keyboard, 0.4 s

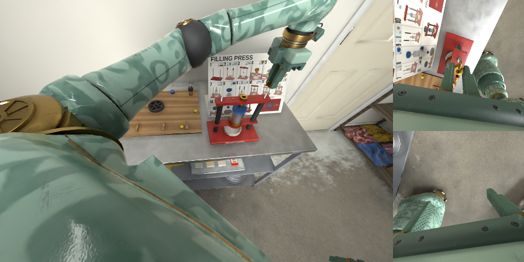R 526 636 -143, 0 100 0, 77 0 -64, 110. L 263 276 402, 1 100 -1, 18 -1 -98, 17. Base. Head 40 55. Camera 1358, 0 82 58, 100 0 0

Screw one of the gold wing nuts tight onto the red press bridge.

L> f11 x10
